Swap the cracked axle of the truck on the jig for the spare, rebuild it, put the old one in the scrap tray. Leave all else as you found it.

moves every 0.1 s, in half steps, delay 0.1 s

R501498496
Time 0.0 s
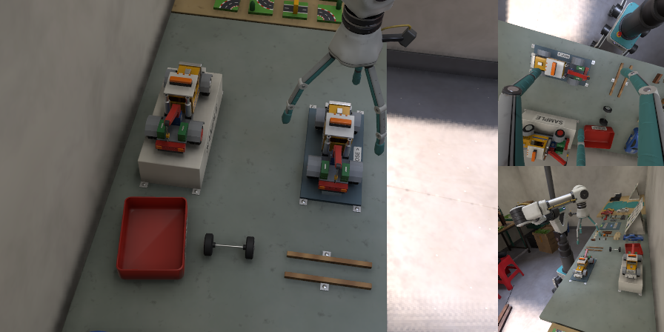C552 R546695436500600500460500408175t500404700i583548700m417548700e620635483

hold
R501500498e504500501
Re504492500
R501500498e506486500
Re507480499
Re507476499
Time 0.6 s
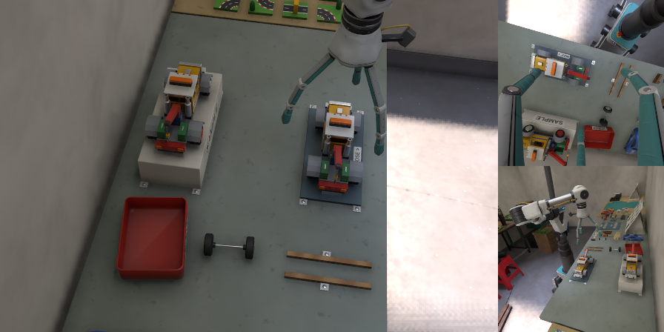C552 R546696436500600500460500408175t500404700i583548700m417548700e620634482

Re509472499
Re509468499
Re509464499
Re509464499
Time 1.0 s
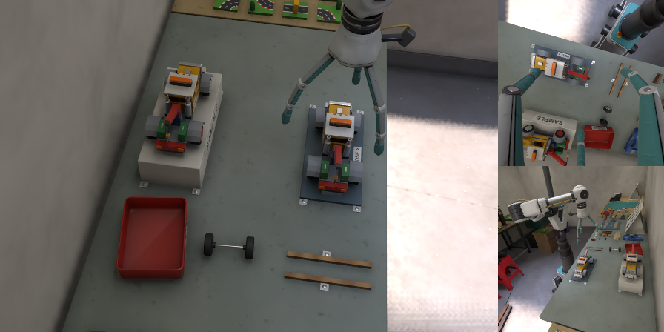C552 R546695436500600500460500408175t500404700i583548700m417548700e621629482

Re508464501
Re506466500
R501498496e506470500
R501496496e504474500
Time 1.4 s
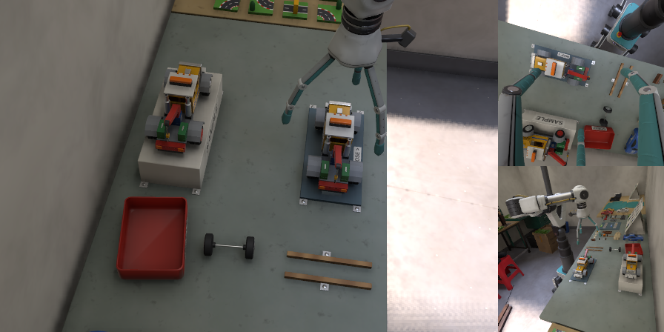C552 R546696436500600500460500408175t500404700i583548700m417548700e622623481

Re504478500
Re504484501
hold
hold
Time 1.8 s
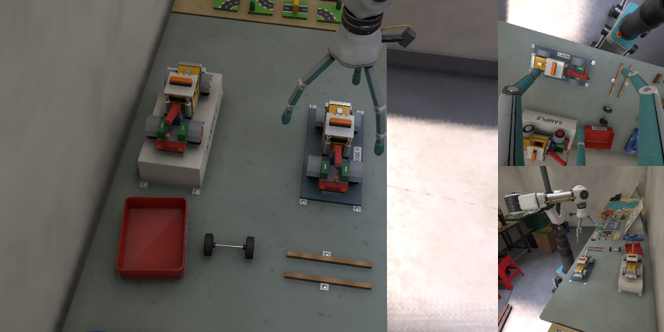C552 R546696436500600500460500408175t500404700i583548700m417548700e622619481

hold
R501496498
hold
hold
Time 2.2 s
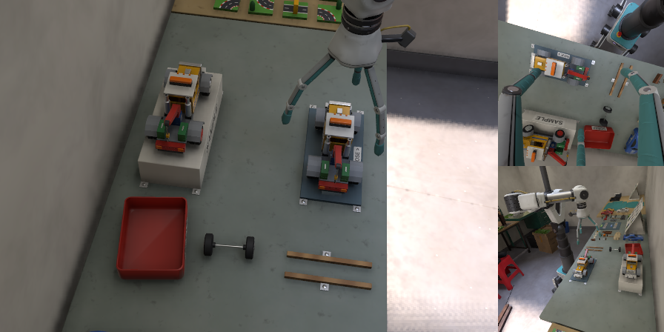C552 R546696436500600500460500408175t500404700i583548700m417548700e622619481

hold
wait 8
R505498509504498500500t500504500i496498500m504498500
R511498526509494499500t500510500i492495500m508495500
R520498558516490498500t500512500i490494500m510494500
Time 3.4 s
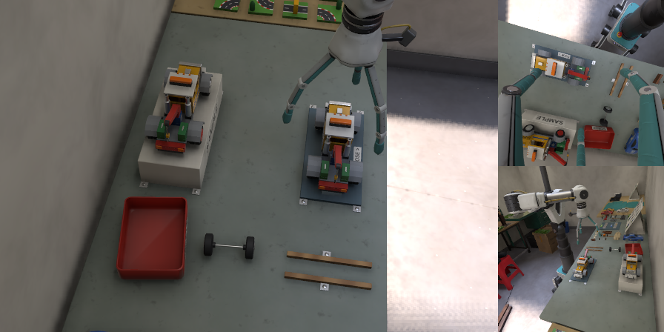C552 R546695437500600501461501408173t500407700i580546700m420546700e622618481

R528504585523484496500t500511500i490495500m510495500
R531532594528482494500t500511500i490495500m510495500
R531568590531478493500t500511500i491495500m509495500e522516509
R522604567534478490500t500511500i491494500m509494500e491520501
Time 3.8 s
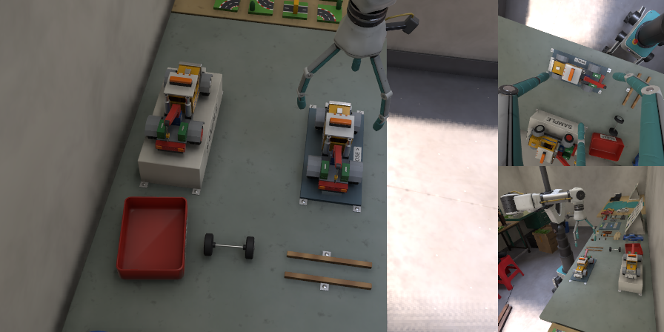C552 R550698450501599512468512406142t500423700i567539700m433539700e626619483

R516628545537476489500t500511500i491494500m509494500
R509636521535478488500t500511500i491494500m509494500
R505636509532478489500t500511500i490495500m510495500
R504622501525484493500t500511500i490495500m510495500
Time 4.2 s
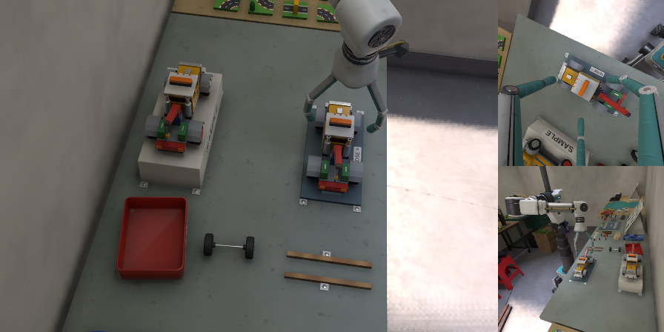C552 R553717458505595530481530407113t500438700i555531700m445531700e623622482

R503604497t500511500i490495500m510495500
R501578496t500501500i499499500m501499500e473530493
R501554496t500515498i481489498m519489498
R501530498t500502500i498499500m502499500
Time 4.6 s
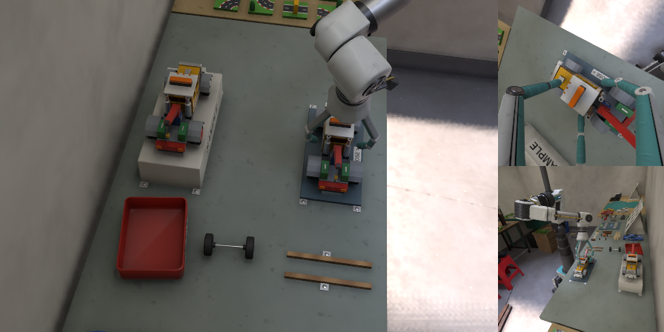C552 R553733459506592538487539409093t500448700i546527700m454527700e614629480

Rt500505500i495497500m505497500
Rt500496501i505503501m495503501
R501500496i502501500m498501500
hold
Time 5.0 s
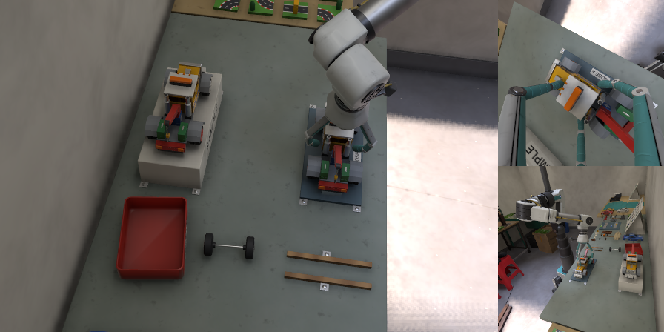C552 R553736459505592538487539409081t500453700i540524700m460524700e613630480

hold
hold
hold
R501496496
R502494494
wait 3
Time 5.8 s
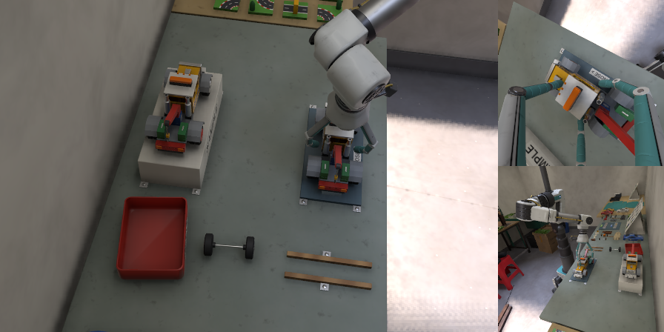C552 R553735459505592538487539409083t500452700i541524700m459524700e613630480

hold
R501500498
Rt500503500i498498500m502498500
R498502499t500505500i496497500m504497500
R499500497t500505500
Rt500505500i495498500m505498500
Rt500505500i495498500m505498500
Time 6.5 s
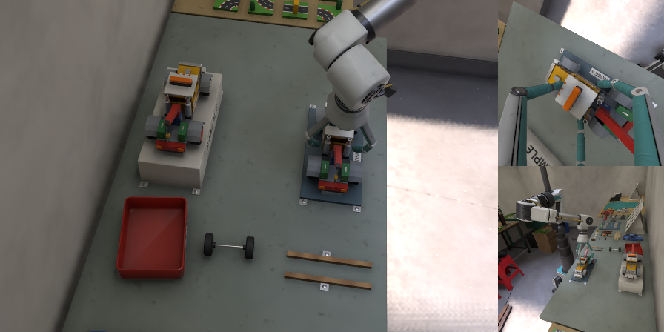C552 R553736459505592538487539409075t500457700i538522700m462522700e613630480

Rt500500499i495498500m505498500
Ri496497500m504497500
Ri500499500m504497500
Rt500507499i492496498m508496498
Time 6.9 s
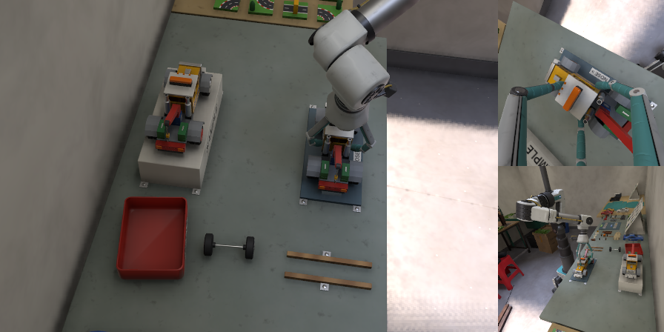C552 R553736459505592538487539409068t500457699i534520700m467519700e613630480

Rt500522496i474486493m524487493
Rt500535491i458477485m540478485
Rt500538490i454475482m544475482
Rt500536491m544478483
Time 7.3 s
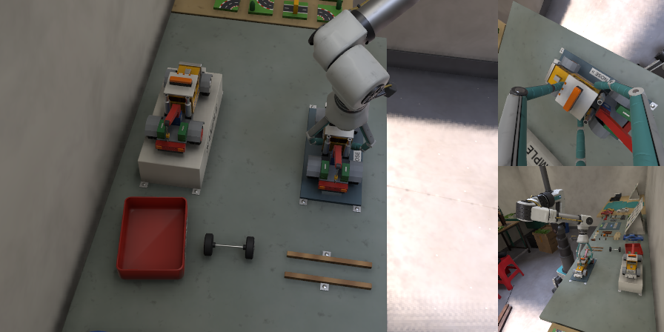C552 R553736459505592538487539409062t500460698i533517699m469516699e613630480

R500494494t500534491
R500492494i454479483m545481483
R500488494
R500484494
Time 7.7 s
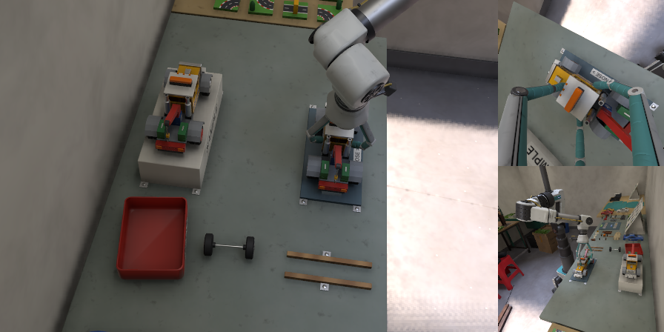C552 R553736460505592538487538409059t500463698i532516699m469515699e613630480

R500482494
R500478494i453479482m546480482
R502480494
R500482496t500528493i452481482m547480482
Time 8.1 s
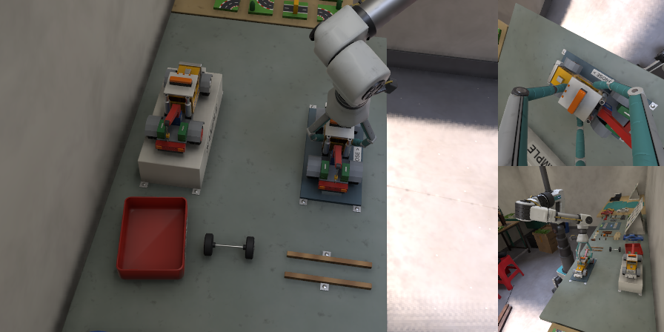C552 R553734460505592538487539409057t500466697i532516699m469516699e613629480

hold
Ri451481481m548481481
hold
hold
R501480496t500521496i457486486m542485486
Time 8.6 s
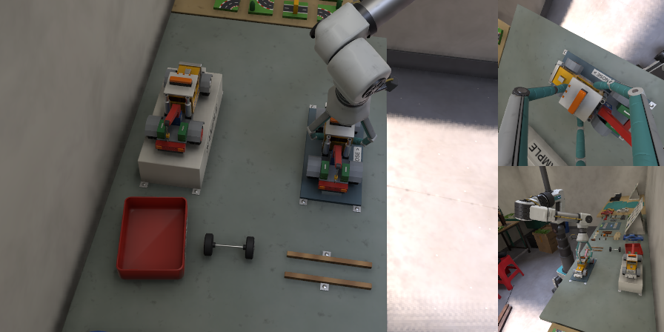C552 R553733460505592538487539409057t500467697i532517699m469516699e614629480

R499466497t500517497i461488488m538488488
R493444506t500514498i464490490m535489490
R483430521t500512498i466491490m534490490
R464436552497500501500t500510499i467491491m532491491
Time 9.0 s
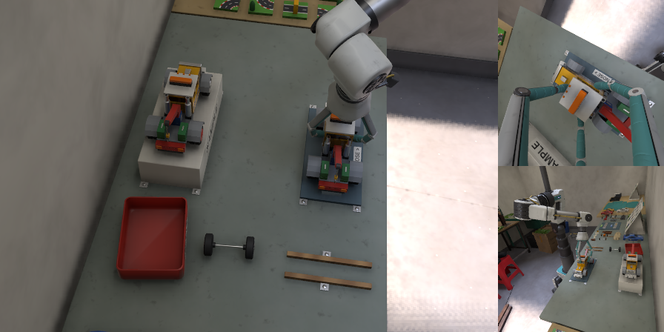C552 R553730460505592538487539409057t500468697i532518699m469518699e615627480

R445450583t500508499i467492492e516488504
R432470604496500500500t500507499i468492492m530491492e502498501
R423482616t500506499i468493492m530492492e493500497
R422488619497500501500i469493492
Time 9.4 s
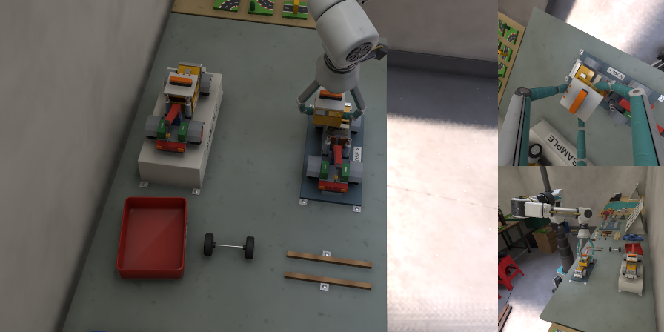C552 R546722470505593537487537408058t500468698i533519699m469519699e617625481

R422494619t500505499
R422498619499500502500t500504499m530493492
R422506617499500502500i469494492
R425526610499500502500
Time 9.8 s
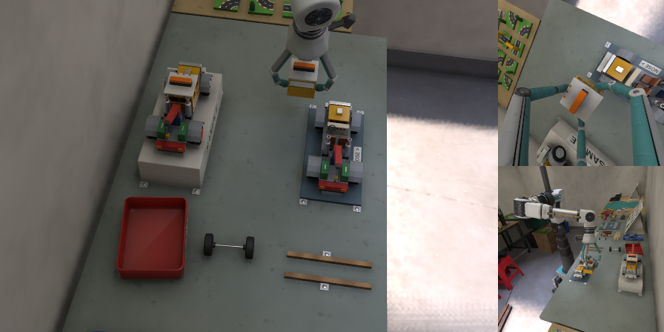C552 R533721489506593535487535407059t500468698i533520699m469519699e613626479

R434552600499500502500t500503499
R449580579497498501500
R464596557t500503500i470493493
R481594531
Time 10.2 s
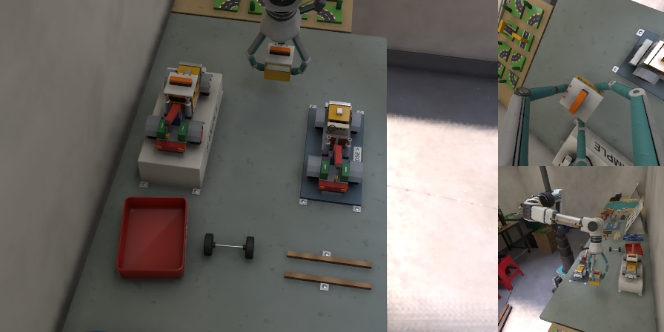C552 R522728505506594533487534407059t500468698i532520699m469519699e604633476

R490582513501500503500
R497560503
R501540498t500503499i478493495m522493495
R501522498t500501500i492498499m508498499
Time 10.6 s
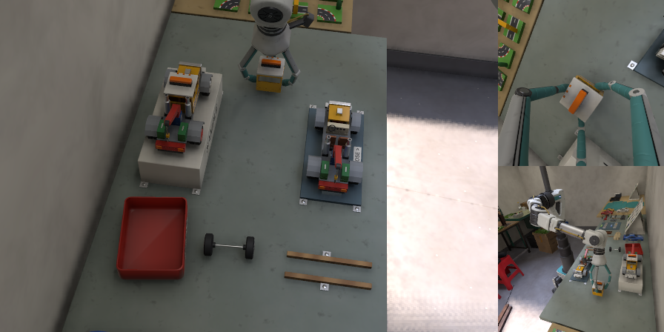C552 R520742510505594533487533407059t500468698i532520699m469519699e599642473

Rt500499500i500501500m500501500
Rt500499500i501501500m499501500
Rt500498500i501501500m499501500
Rt500497500i501501500m499501500
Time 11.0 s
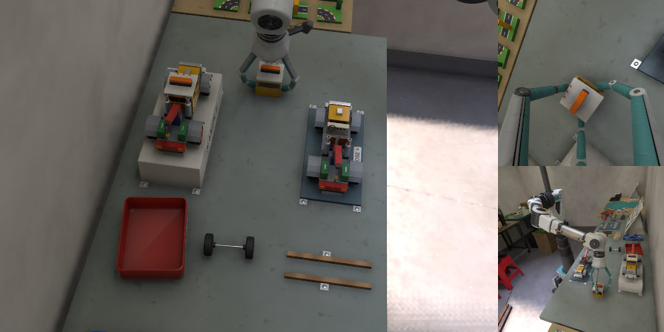C552 R520745510505594533487534407063t500466698i535521699m467520699e599644473

Rt500492500i504503500m495503500
Rt500488501i509505500m491505500
Rt500490501i507503500m493503500
Ri502501500m497501500
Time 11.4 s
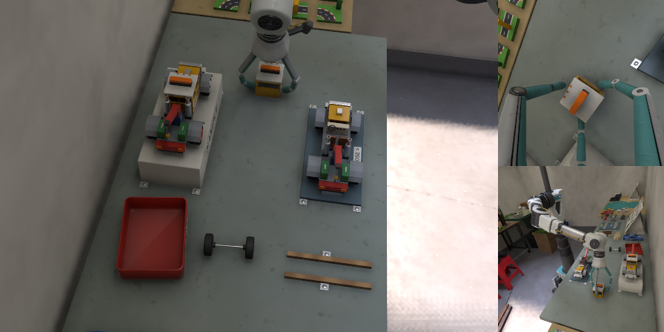C552 R519745510505594533487533407080t500456699i541525700m460524699e599644473

Ri499499500
Rt500499500
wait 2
R501484496
R501466496t500503500i498498500m502498500
R503436497t500508500i493496500m507496500
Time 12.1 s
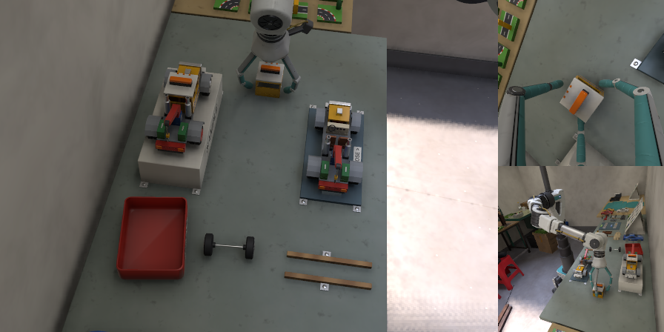C552 R520744510505594533487533407083t500452699i541524700m459524699e599644473

R505408493504500500500t500502500i497498500m503498500
R512386486507500499500t500509499i489494498m511494498e523436512
R522374472512500498500t500504500i497498500m503498500e527426513
R541382452514500497500t500504500i497498500m503499500e542424519
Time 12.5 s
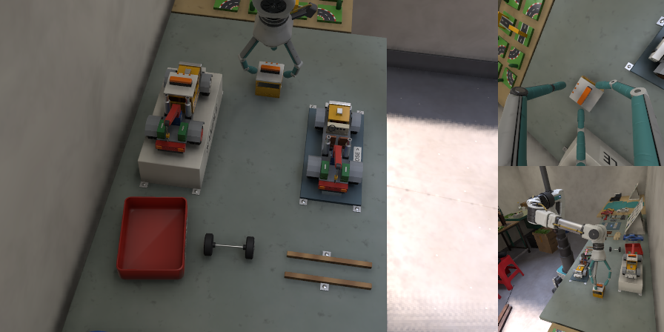C552 R520731509505594535487535407063t500461699i533519699m468519698e601637474

R562400432514500497500t500506499i492495499m508495499
R580430414516500498500t500501500i499500500m500500501
R594458402516502498500t500499501i502501501m498501501
R599480393516502498500
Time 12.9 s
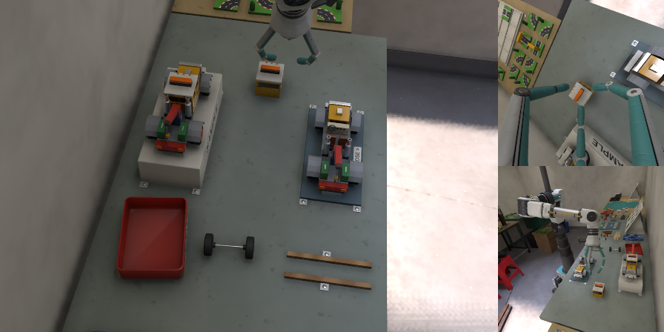C552 R529717500505590543488543411056t500465699i529517699m470517699e609626477

R602494392515502495500e537476511
R600508392515500495500
R598522395515500495500
R584550409514500497500
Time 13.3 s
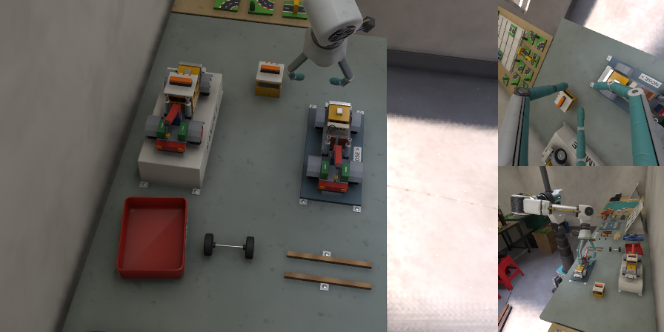C552 R544716484506586550488551415062t500463700i532518700m468518700e616621480

R569574426514502497500
R543588453
R522586472
R510568487503500499500e475532497
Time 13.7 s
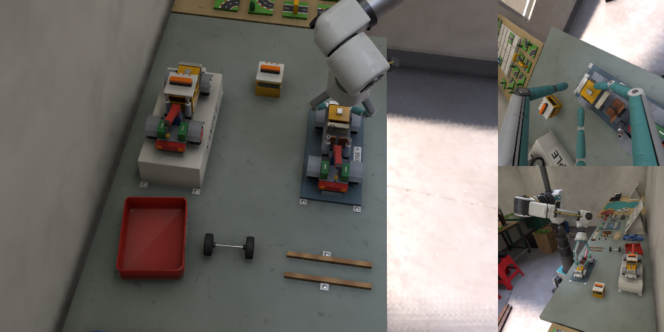C552 R554726474508582556488557418062t500463700i532518700m468518700e613624479

R505548493e483520495
R503526497e493512497
hold
hold
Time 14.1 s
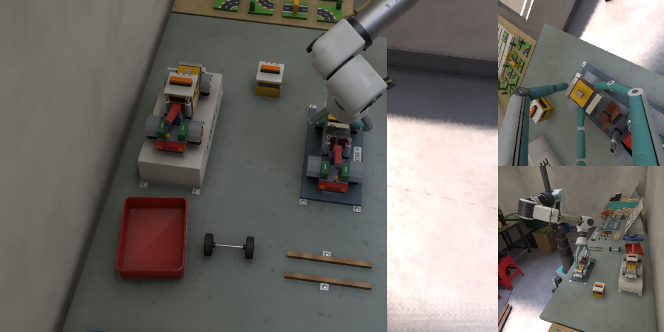C552 R555734473508582557488557419062t500463700i532518700m468518700e610628478

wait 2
R500500500i500501500
R500502500t500503500i497499500m503499500
Rt500505500i495498500m505497500
Rt500505500
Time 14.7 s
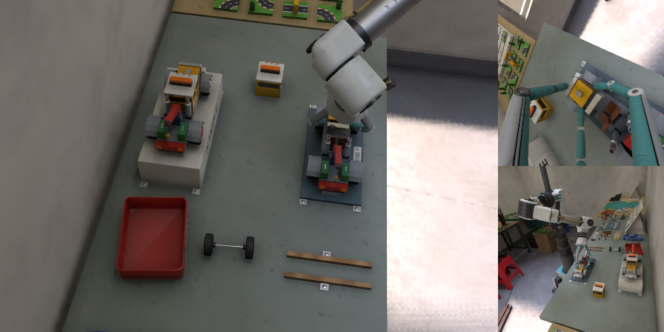C552 R555735473508582557488557419059t500465700i531518700m469518700e610629478

R500500500t500506500i495498500m505497500
Rt500506500i495497500m505497500
Rt500506500
Rt500506500i499500500m505497500
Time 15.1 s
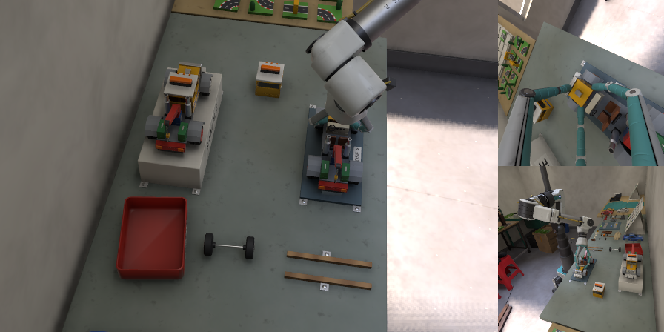C552 R555735473508582556488557419048t500472700i528516700m473515700e610629478

Rt500506500m501500500
Rt500506500
Rt500506500i499500500
Rt500506500
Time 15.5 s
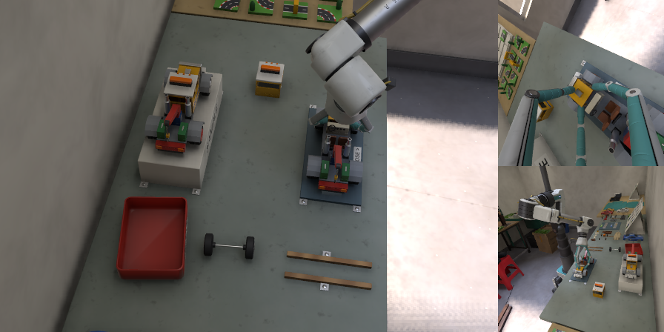C552 R555735473508582556488557419043t500480700i529516700m474515700e610629478

Rt500501500m501499500
Rt500506498i491495498m509495498
Rt500513495i482490495m518489495
Rt500520492i472484491m527484491
Rt500521492i472484491m528485490
Rt500519493i472485491m528487490
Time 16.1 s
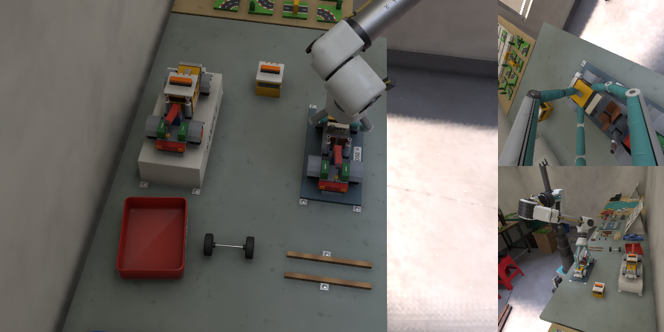C552 R555735473508582557488557419037t500484699i527515699m475513699e610629478

Ri472488491
Ri471488491m528489491
hold
hold
Rm529490490
Rt500517494i471488491
Ri471489491
Rm529490490
Ri470489490m529491490
Rm530491490
hold
Rm530491490
Ri470490490
hold
Ri469490490m530492490
Rt500516495i470490491
hold
hold
hold
Rt500515495
hold
Ri469491491m531493490
hold
hold
hold
Rt500514496
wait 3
Ri469491490
Rm531493490
Rt500513496
hold
Rm532494490
R501498496i469492491
R501496496
R501492496
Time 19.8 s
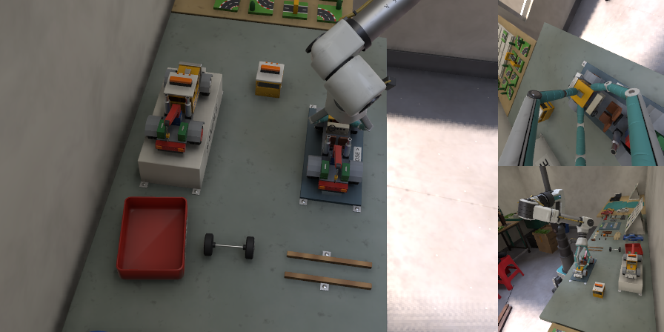C552 R555735474508582557488557419035t500486698i527514699m476513699e610629478

R501490496t500512496i468492490
R501486496
R501484496t500506498m532495489
R501476496t500504499i468493490m533495489
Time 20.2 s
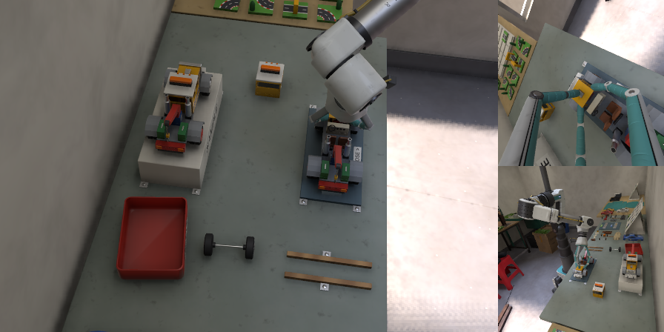C552 R555734473508582557488557419031t500492696i527514699m476513699e610628478

R501466496t500499501i467494490m533496489
R501462496t500507497i472486491m526486491
R501466498t500508496
R501476498
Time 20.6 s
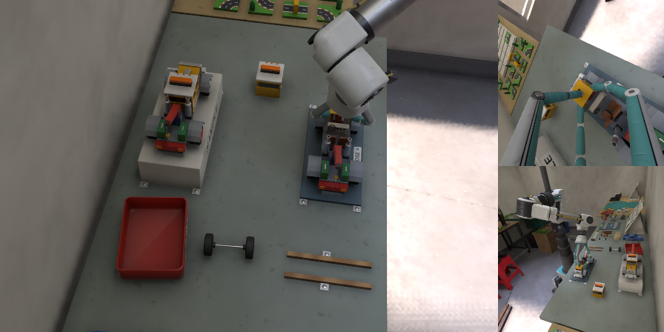C552 R555730473508582557488557419027t500497695i527512699m476511699e611626479

Ri473490491m527491491
Rm528492491
Rm528493491
hold
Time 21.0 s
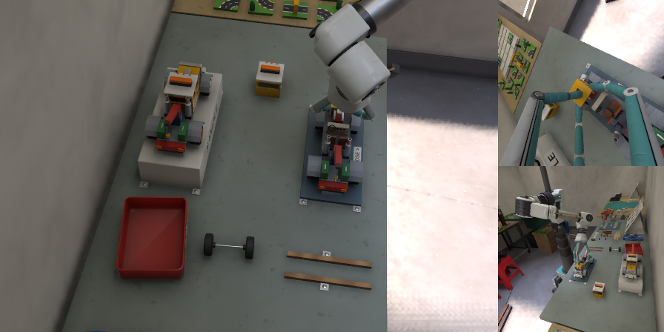C552 R555727473508582557488557419026t500497694i527510699m476508699e612625479

Rt500506498i472491491
R501496498t500504498i474492492m526493491
R501490507t500502499i476494493m524495493
R504484521t500501500i478495494m522496494
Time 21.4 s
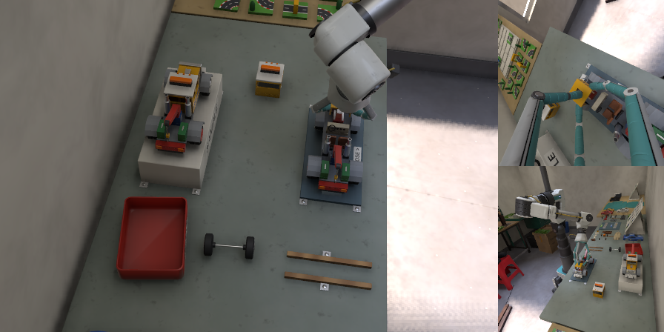C552 R555727473508582557488557419026t500497694i527510699m476509699e612625479

R509482551t500500501i480496495m520498495
R515484581i481497495e562492523
R519488609497500501500m519499495
R520490627t500500499i482497496
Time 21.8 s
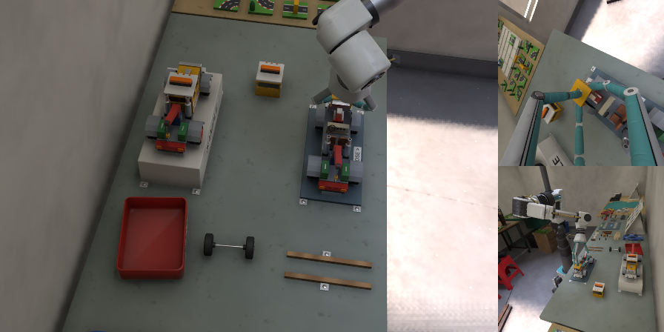C552 R556725480508582556488557419027t500495695i527510699m476509699e617625481

R520494633497498501500m518498496e589526530
R523500636t500499500i482498496m517498496e585532526
R521518634499498502500i483495496m516495496e573538521
R520536627499500502500e553536513
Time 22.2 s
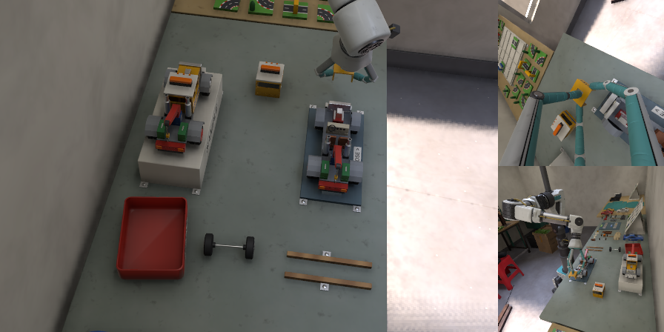C552 R558725499507583555489555418028t500495695i527511699m476510699e630627485

R517564602499500502500e527538509
R513582574499500502500m516496496e505534504
R509586542i484496496m516497496
R505576519
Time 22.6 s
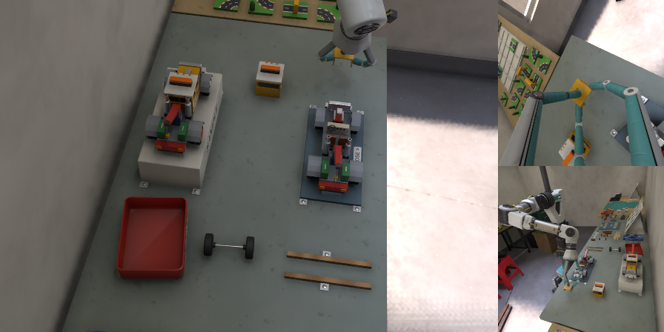C552 R561733517507584554488554417028t500494695i527510699m475508699e636632487

R502556505
R503538499499500502500i488497497m512498497
R501520498i496499499m504499499
Rt500499500i501500500m499500500
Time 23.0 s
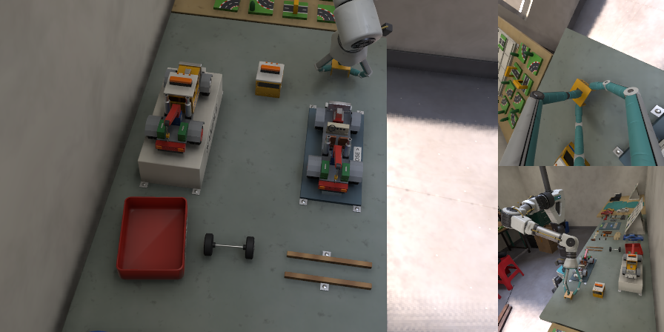C552 R562744520507584554488554417028t500494695i527510699m475508699e633636486

Rt500498500i501501500m499501500
Rt500497500i501501500m499501500
Rt500497500i502502500m498501500
Rt500492501i504504500m496504500
